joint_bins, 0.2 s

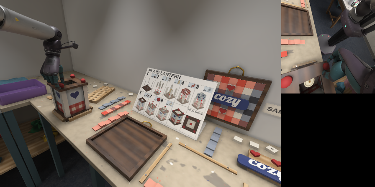R joints -58 49 -24 57 14 99 168, 448 381 215, 17 20 -96, -63 -74 -26, 22, tips 15 21 124, 15 71 125, 6 44 70, -10 41 63, -21 39 57. Torso joints 676. Base. Camera 265 -339 466, 67 62 -41, 69 -72 4

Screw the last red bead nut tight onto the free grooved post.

128 126 128 125 126 133 125 57 128 128 128 128 128 128 128 128 128 128 128 129 128 128 129 128 128 128 128
